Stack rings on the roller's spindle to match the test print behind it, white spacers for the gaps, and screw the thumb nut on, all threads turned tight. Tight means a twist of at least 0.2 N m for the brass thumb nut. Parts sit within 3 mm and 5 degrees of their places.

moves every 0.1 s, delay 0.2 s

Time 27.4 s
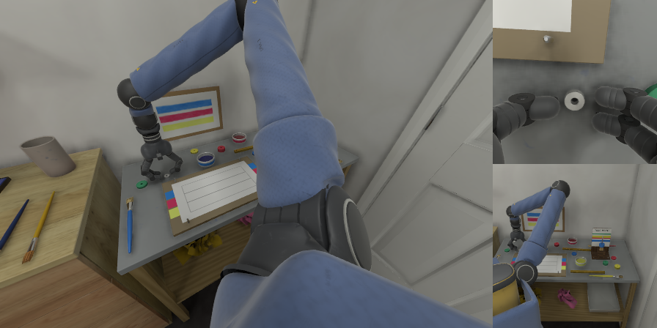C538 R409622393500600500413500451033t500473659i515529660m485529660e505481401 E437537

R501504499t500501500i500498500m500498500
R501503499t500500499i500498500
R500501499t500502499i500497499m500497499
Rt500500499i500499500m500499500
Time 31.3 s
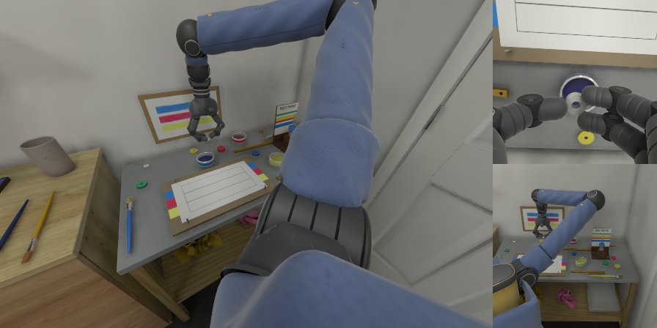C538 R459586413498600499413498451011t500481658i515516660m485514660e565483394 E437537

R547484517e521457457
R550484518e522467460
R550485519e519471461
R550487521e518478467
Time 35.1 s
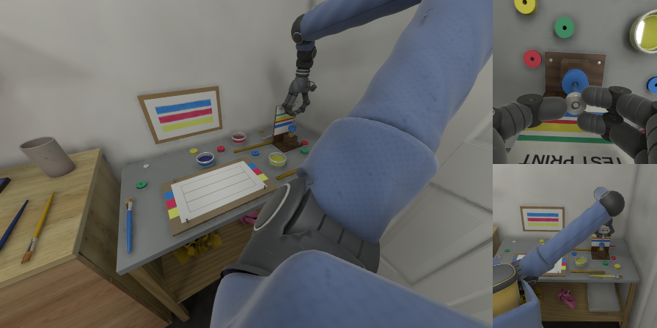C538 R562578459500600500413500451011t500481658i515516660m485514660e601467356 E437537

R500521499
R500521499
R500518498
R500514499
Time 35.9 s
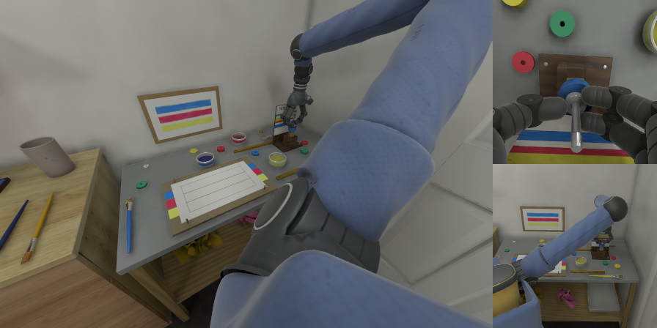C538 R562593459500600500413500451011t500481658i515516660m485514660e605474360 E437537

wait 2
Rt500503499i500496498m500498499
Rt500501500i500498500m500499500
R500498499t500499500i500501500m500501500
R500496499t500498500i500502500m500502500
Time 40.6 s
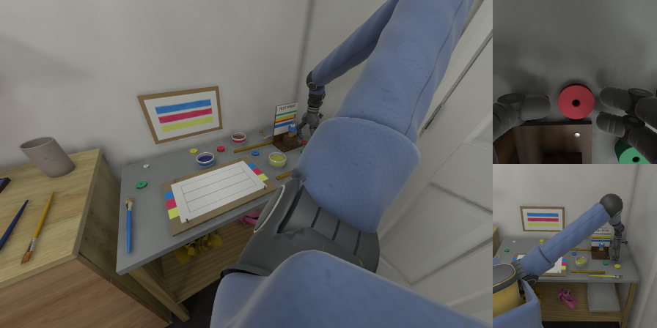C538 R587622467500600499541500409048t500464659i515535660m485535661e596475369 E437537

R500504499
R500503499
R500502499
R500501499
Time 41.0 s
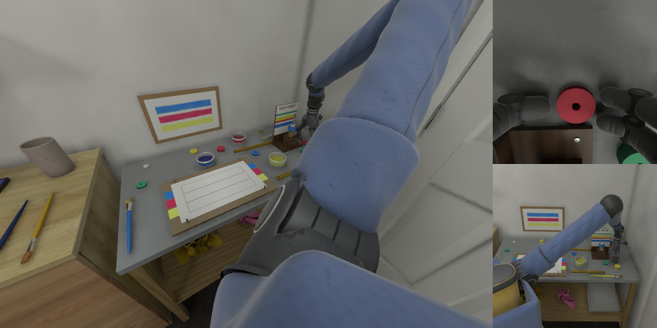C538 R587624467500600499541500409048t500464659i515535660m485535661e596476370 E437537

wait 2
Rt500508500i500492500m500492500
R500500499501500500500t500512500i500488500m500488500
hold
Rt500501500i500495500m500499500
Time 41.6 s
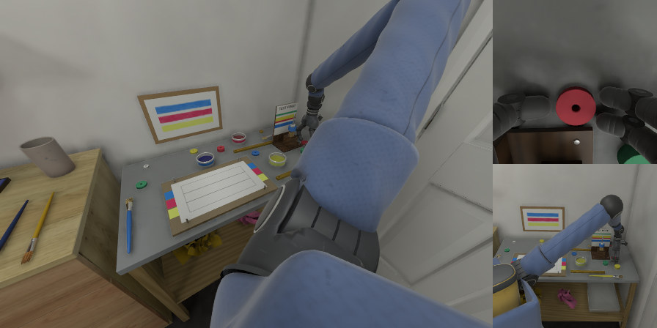C538 R588625467500600499541499409046t500465659i515533660m485533660e596477371 E437537

Rt500500499i500500499m500499499
Rt500502497i500499498m500497498
Rt500505497i500498498m500496498
hold
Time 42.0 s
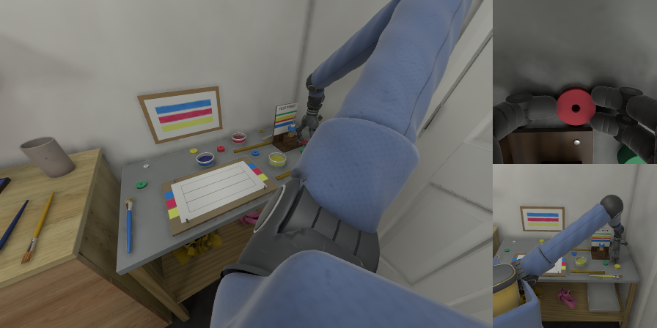C538 R588625468500600500541500409034t500470659i515526660m485528660e597477370 E437537

Ri500497499m500495499
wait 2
R500489498500504500500
R501478497500508500500
R501465497500514500500
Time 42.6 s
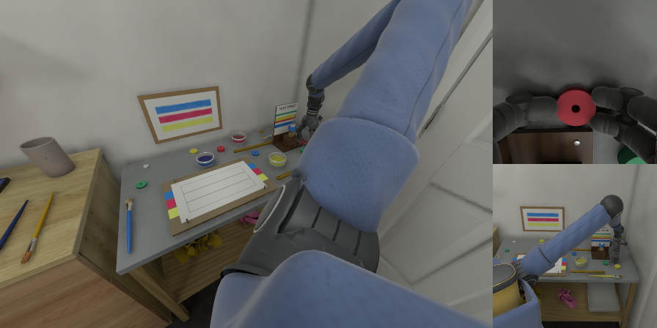C538 R588625467500600500541500409033t500471658i515526659m485527660e597477370 E437537

R501458496500520500500
R499457496500524500500
R498459496499525500500
R496462497499525500500
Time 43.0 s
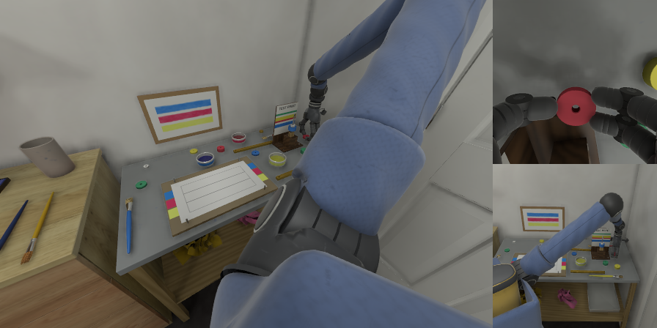C538 R588613466500600500523500403033t500471658i515526659m485527660e598472364 E437537

R495464497499525500500
R494466497500525500500
R493466497500525500500
R491467496499525500500
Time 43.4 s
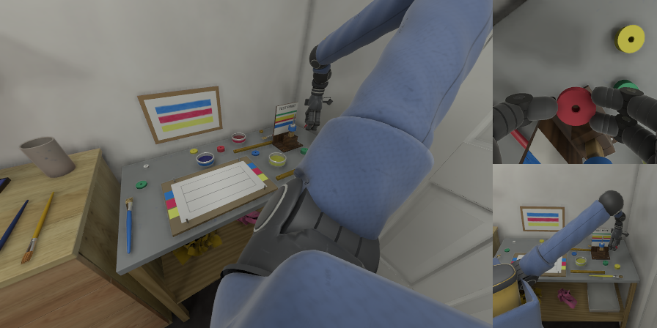C538 R586595465500600500481500402033t500471658i515526659m485527660e599466357 E437537

R490467495499525500500
R487468495499525500500
R483469495500525501500
R477473493500524500500
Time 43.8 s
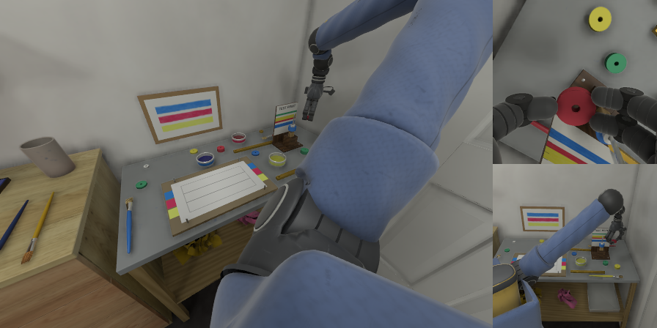C538 R582582464500600500447500415033t500471658i515526659m485527660e600464354 E437537

R472479492499522500500
R468490492499519500500
R468499493499516501500
R475504494499512501500
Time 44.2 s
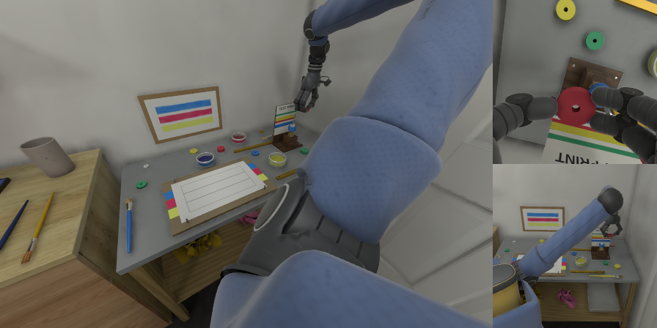C538 R572572462500600501421501438033t500471658i515526659m485527660e600463353 E437537

R483504495500507500500
R491502496500503500500
hold
R500498499
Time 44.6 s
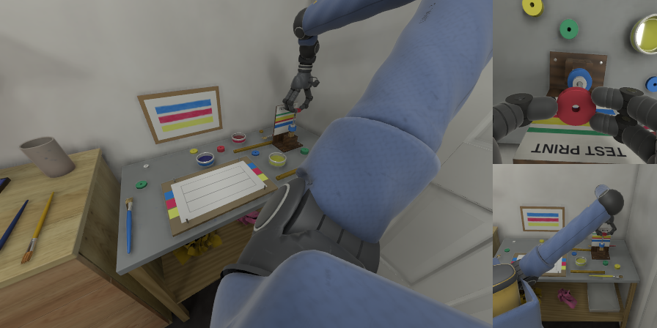C538 R563574460501600500413501451033t500471658i515526659m485527660e601465355 E437537

hold
R500499499
R501502498
R501506497
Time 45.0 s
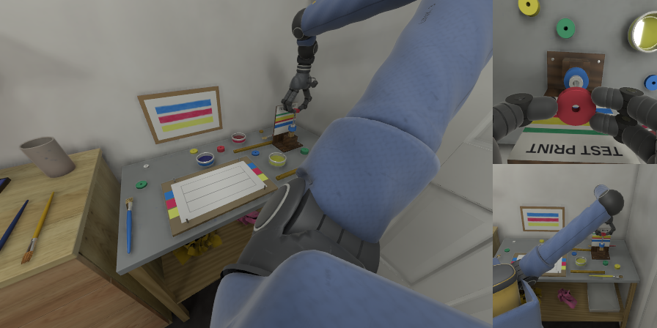C538 R563574460500600500413500451033t500471658i515526659m485527660e600465355 E437537

R501507498
R500506499
R500506499
R500507498
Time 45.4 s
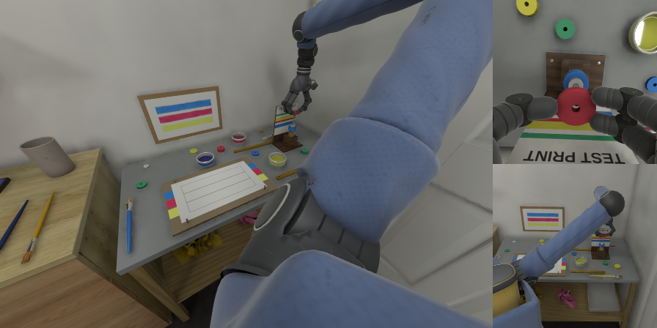C538 R563576459500600500413500451033t500471658i515526659m485527660e602467355 E437537

R500511499
R500514499
R500517499
R500518499
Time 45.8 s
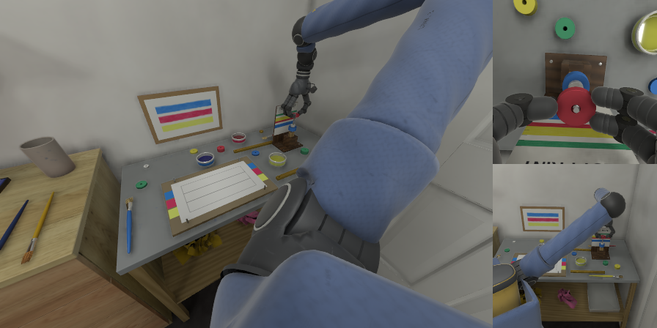C538 R563581459500600500413500451033t500471658i515526659m485527660e603469357 E437537

R499516499
R500513499
R500509499
R500505498
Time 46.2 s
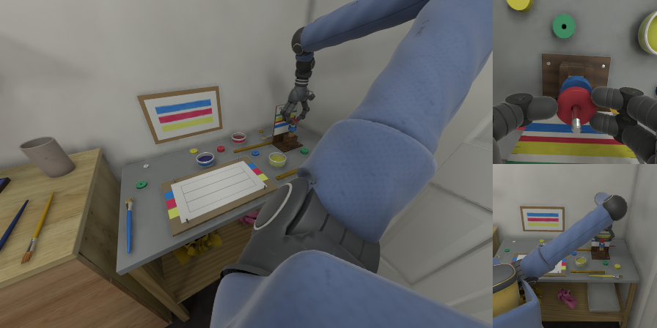C538 R563589459500600500413500451033t500471658i515526659m485527660e605473359 E437537

R500502499
hold
hold
hold
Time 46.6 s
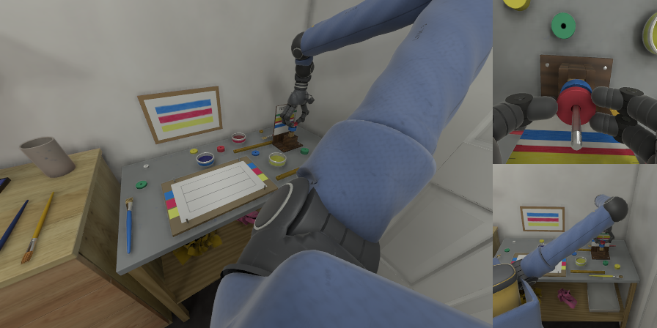C538 R563591459500600500413500451033t500471658i515526659m485527660e605474359 E437537

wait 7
Rt500504500m500495498
hold
hold
R500498499t500502499i500499500m500497499
Rt500500499i500501500m500500501
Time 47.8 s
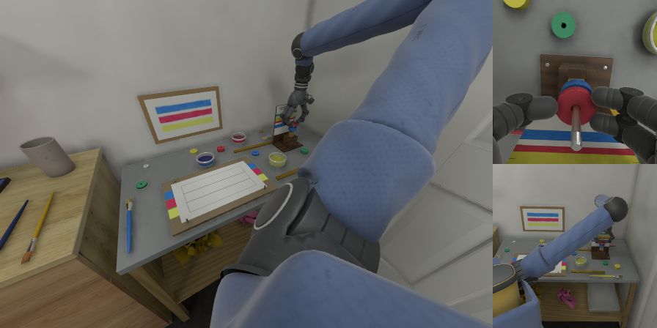C538 R563591459500600500413500451033t500471659i515526659m485527660e606474359 E437537

R500498499t500498499i500502500m500502500
R500497499t500497500i500503500m500503500
R502493496t500496500i500504500m500504500
R505487492t500495500i500506500m500506500
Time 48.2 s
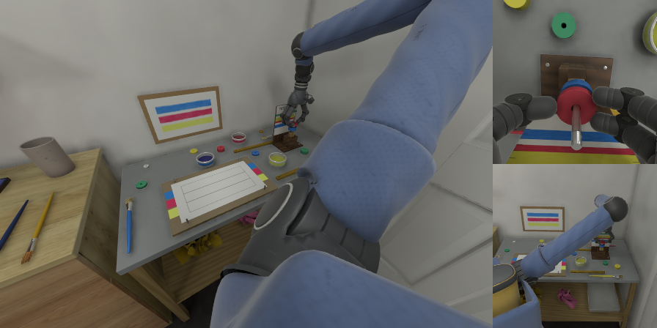C538 R563591459500600500413500451035t500470658i515527660m485528661e605474359 E437537

R512485486t500496500
R521487482i500504501
R530494481t500499501
R537501481
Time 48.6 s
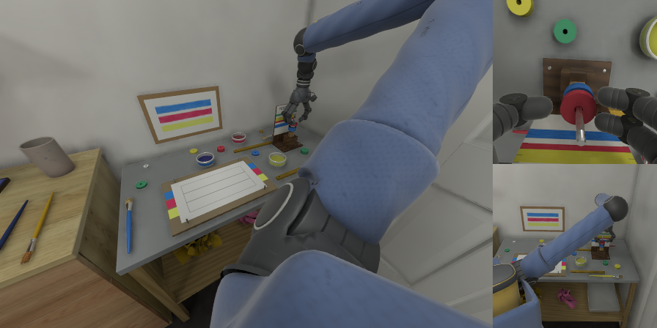C538 R565587456500600500413500451046t500465658i515533660m485534660e607472355 E437537

R539512482
R538521484
R536529487
R533534490
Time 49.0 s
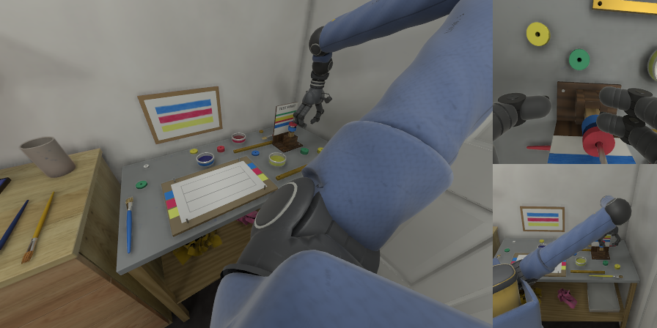C538 R582589448500600500413500451048t500464659i515534661m485535660e615472344 E437537

R530537492
R527538494
R523535495
R518530496
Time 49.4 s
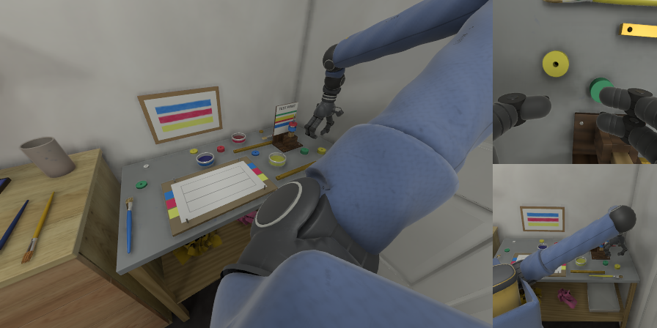C538 R594603445499600500413499451048t500464659i515534661m485535660e620477342 E437537

R513522497
R509514498
R505507499
hold
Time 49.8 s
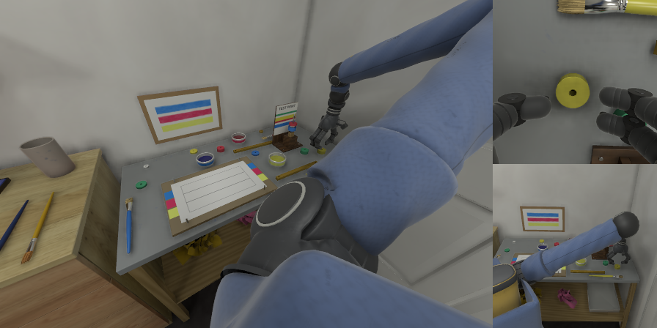C538 R602616443500600500413499451048t500464659i515534661m485535660e624482343 E437537

hold
hold
hold
hold
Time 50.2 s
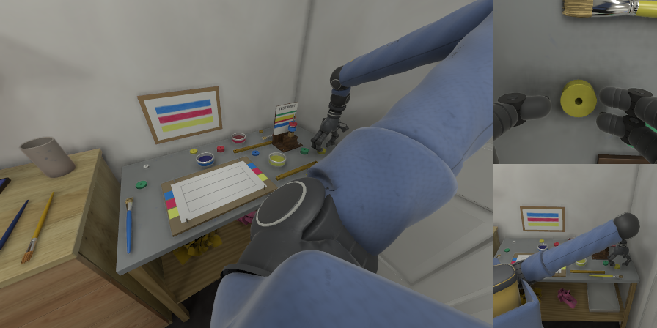C538 R604618443500600500413500451048t500464659i515534661m485535660e624483343 E437537

R498499500
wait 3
R499500499
R498502499
R498503499
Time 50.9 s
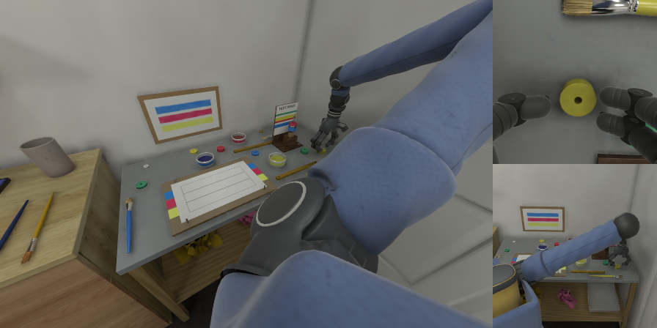C538 R604618443500600500413500451048t500464659i515534661m485535660e624483343 E437537

R499503499
R499503500
R499504500
R499504499
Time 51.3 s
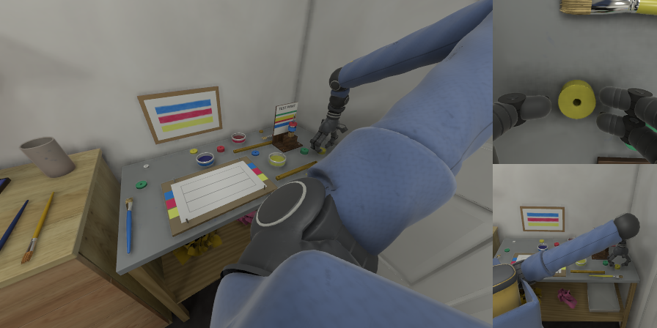C538 R603620443500600500413500451048t500464659i515534661m485535660e625484344 E437537

R499503499
R499503499
R499504499
R500504499
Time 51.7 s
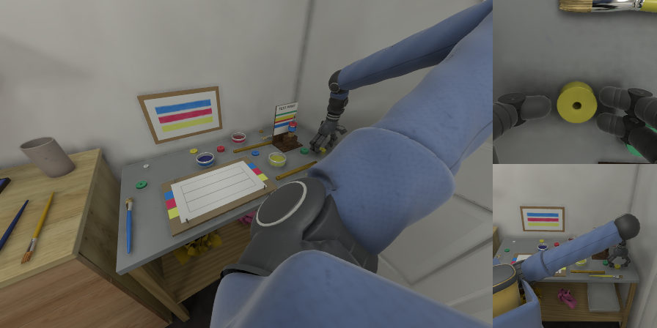C538 R603622443500600500413500451048t500464659i515534661m485535660e625485345 E437537

R500503500
R499502500
hold
hold
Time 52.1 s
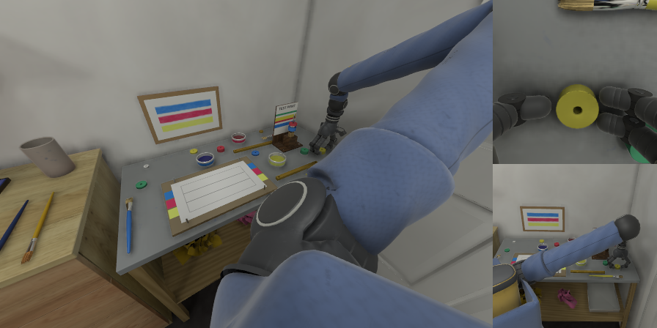C538 R603624443500600500413500451048t500464659i515534661m485535660e625486345 E437537

Rt500505500i500496500m500495500
Rt500512500i500489500m500488500
Ri500489500
Rt500505500i500495500m500495500
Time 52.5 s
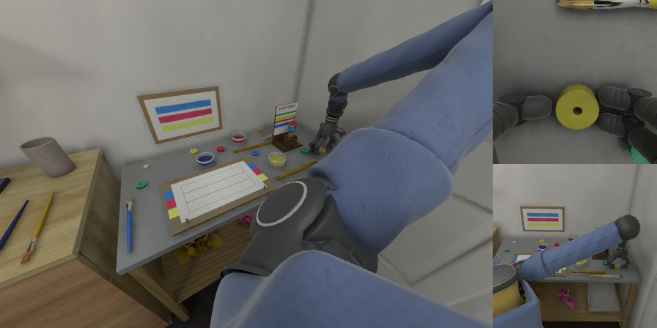C538 R603625443500600500413500451044t500466659i515533660m485533660e625486346 E437537

Rt500499499i500499499m500500499
Rt500501498i500498498m500498498
Rt500504497i500496498m500496498
hold
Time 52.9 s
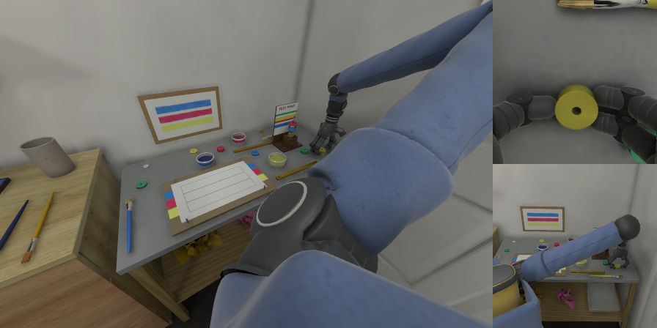C538 R603625443500600500413500451035t500470659i515528661m485528661e625486346 E437537

Rt500505498i500496499
Rm500496499
hold
Ri500496498
hold
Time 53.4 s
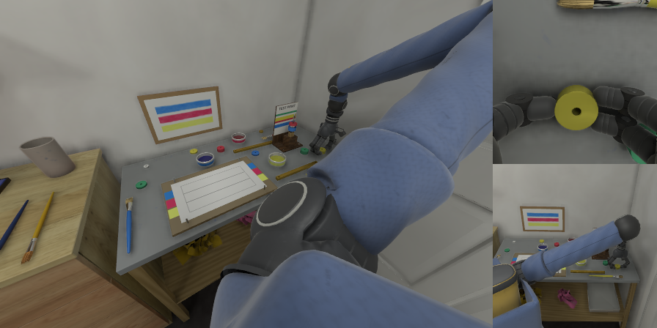C538 R603625443500600500413500451034t500471658i515527660m485527660e625486346 E437537

R499496499
R499489499
R498479499
R497466500
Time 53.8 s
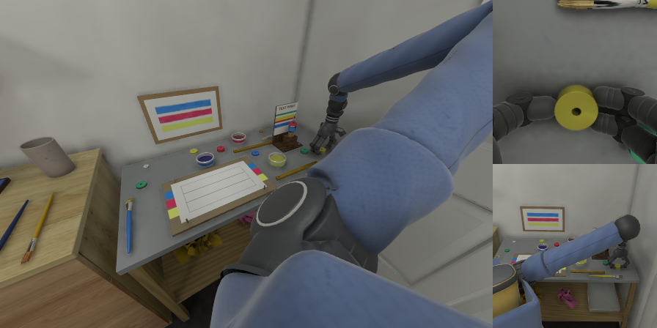C538 R603624443500600500413500451034t500471658i515527660m485527660e625486345 E437537

R494456501
R490451503
R486451505
R482452508
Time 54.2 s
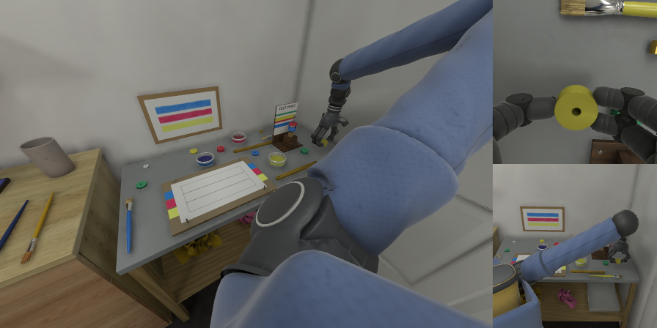C538 R602609443500600500413500451034t500471658i515527660m485527660e623480342 E437537

R479453509
R474456510e483488510
R470459512
R467463514
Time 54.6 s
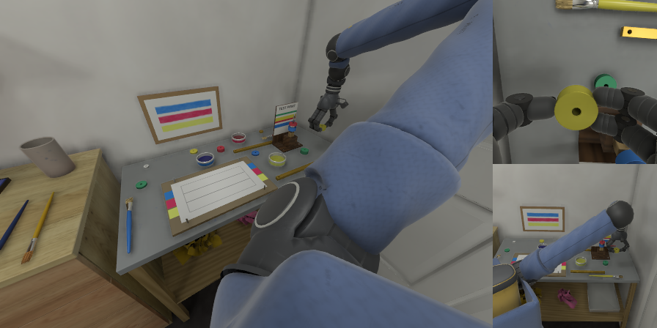C538 R594589447500600500413500451034t500471658i515527660m485526660e616470340 E437537

R463467515
R459475516
R458483515
R462492513
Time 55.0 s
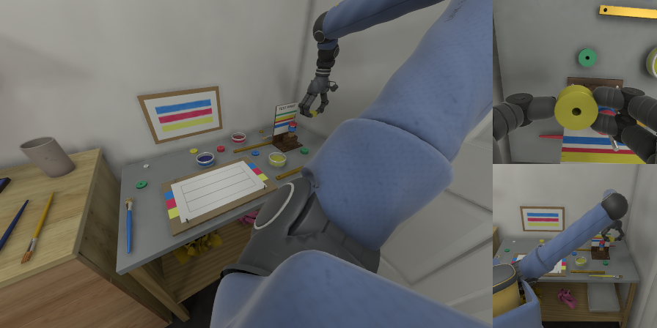C538 R580575453500600500413500451034t500471658i515527660m485526660e608465345 E437537

R469498510
R478502506
R486502503
R493500501
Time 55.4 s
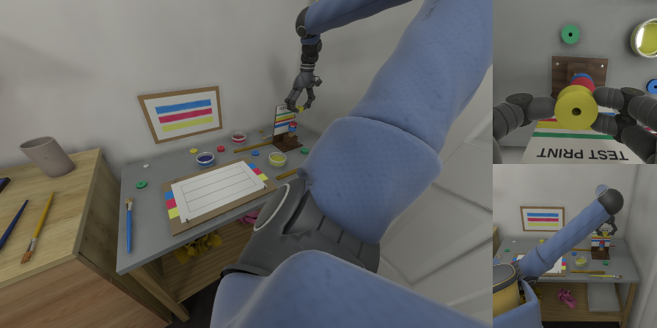C538 R564573459501600500413500451034t500471658i515527660m485526660e600464354 E437537

hold
hold
hold
hold
hold
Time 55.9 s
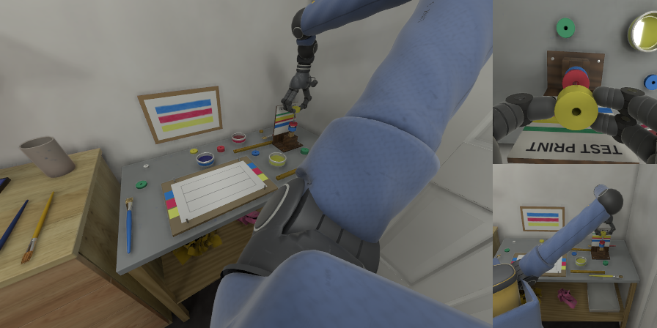C538 R562573460500600500413500451034t500471658i515527660m485526660e600464355 E437537

R501498498
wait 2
R500499498
hold
R500499499
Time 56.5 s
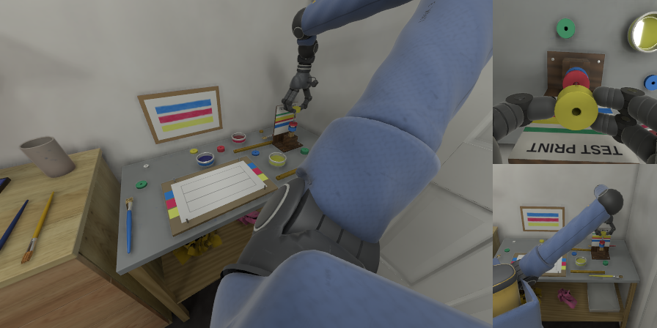C538 R563573460500600500413500451034t500471658i515527660m485526660e600464354 E437537

R500503499
R500507499
R500508499
R500507499
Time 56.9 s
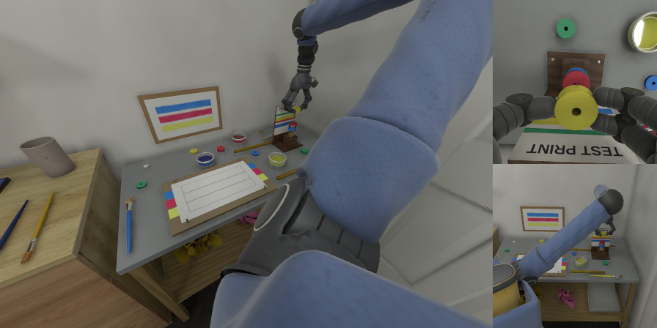C538 R563575459500600500413500451034t500471658i515527660m485526660e601465355 E437537

R500508499
R500510499
R500514499
R500516499
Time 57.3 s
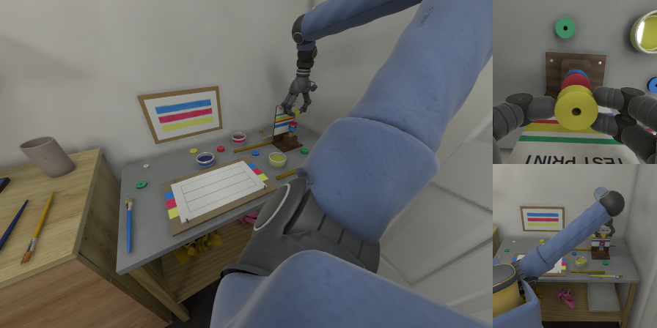C538 R563579459500600500413500451034t500471658i515527660m485526660e602468356 E437537

R500517499
R499515498t500505499m500496498
R499511498
R500506499
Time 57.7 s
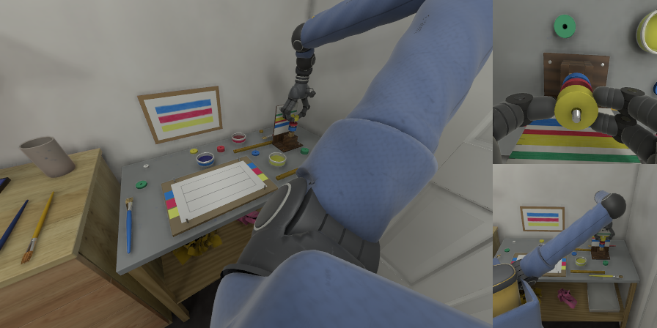C538 R563586459500600500413500451034t500471658i515527660m485526660e604471358 E437537

hold
hold
Rt500503499i500497499m500497499
R500498499t500501500i500499500m500499500
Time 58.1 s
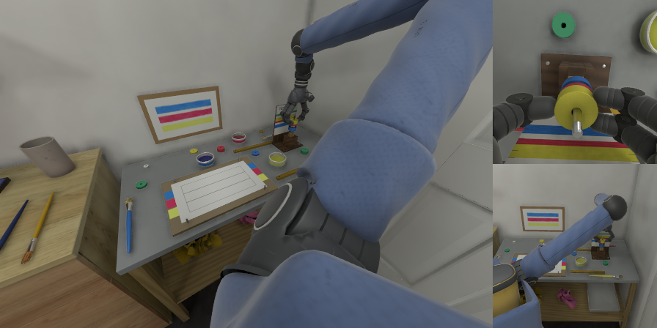C538 R563589459500600500413500451033t500471659i515527660m485526660e604472359 E437537

Rt500499500i500501500m500501500
R500496499t500498500i500502500m500502500
R500488498t500496500i500504500m500504500
R499478497t500495501i500505500m500505500
R493467495t500495500i500505500m500506500
R486461493
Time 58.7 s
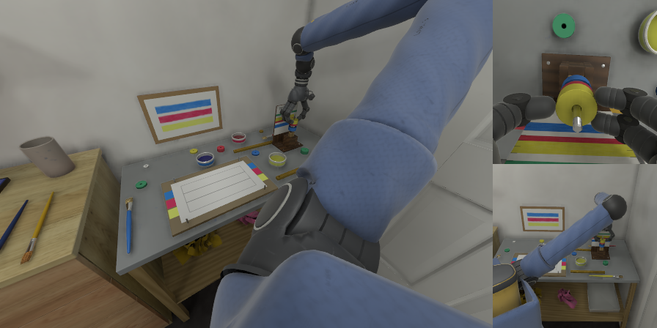C538 R563586459500600500413500451040t500468659i515530660m485529660e604471358 E437537

R477463491
R467470489
R457481487
R451489486
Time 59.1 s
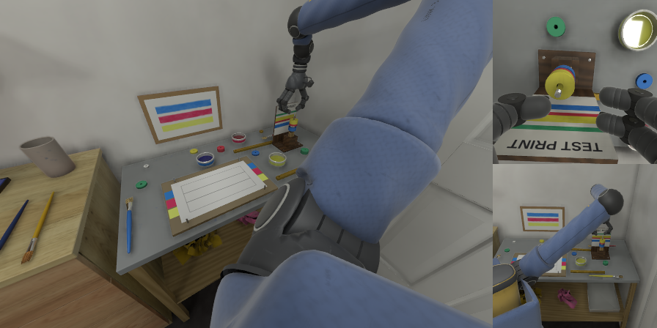C538 R553570456500600500413500451048t500464659i515534660m485534660e599463354 E437537

R448496486
R447501486
R447506486e485505520
R447508486
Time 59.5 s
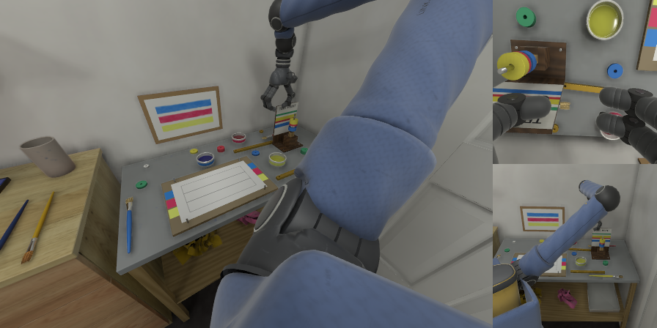C538 R535568451501600500413501451048t500464659i515534660m485535660e595462357 E437537

R447508486
R447508486
R448508487
R448508486
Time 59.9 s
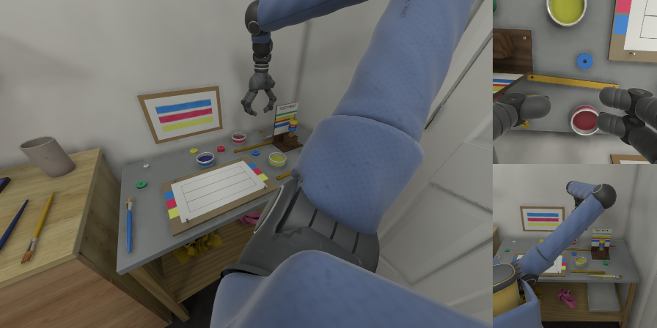C538 R509572445501600500413501451048t500464659i515534660m485535660e586464367 E437537

R448508486
R448508486
R448508486
R448508487e466503521
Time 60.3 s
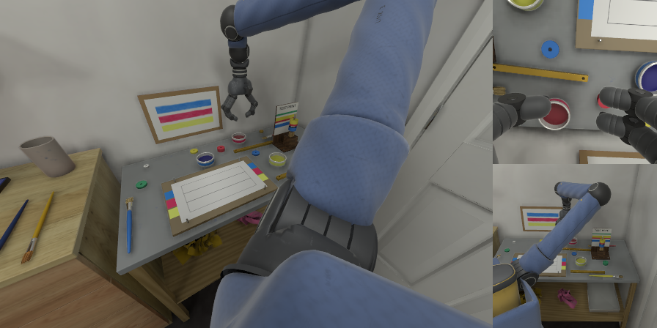C538 R490576441501600500413501451048t500464659i515534660m485535660e579465374 E437537

R448508487
R448508486500500501500
R448508487
R447507487
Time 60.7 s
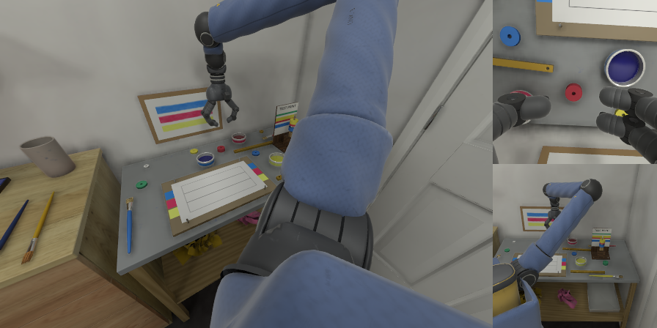C538 R465581435501600500413501451048t500464659i515534660m485535660e560465383 E437537

R447507487
R447508486
R448508487
R448508487
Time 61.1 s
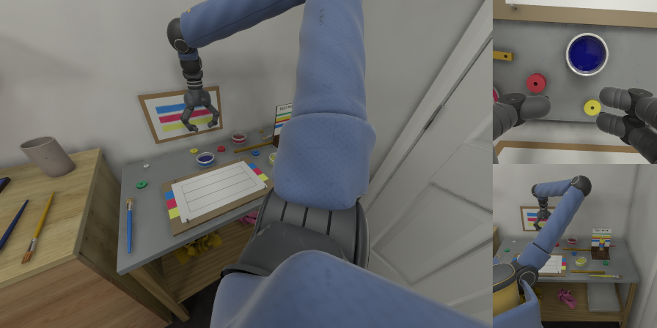C538 R443585430501600500413501451048t500464659i515534660m485535660e541465388 E437537

R448507487
R447508487e454509509
R447509487e456516513
R448511487e457523516
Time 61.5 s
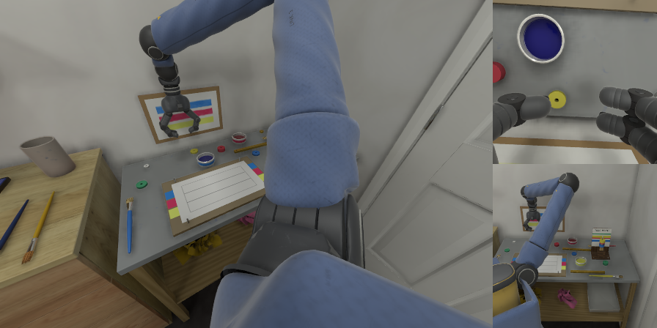C538 R421589425501600500413501451048t500464659i515534660m485535660e521465390 E437537

R450514486e457525515
R451518486e455521509
R453522485
R456526485
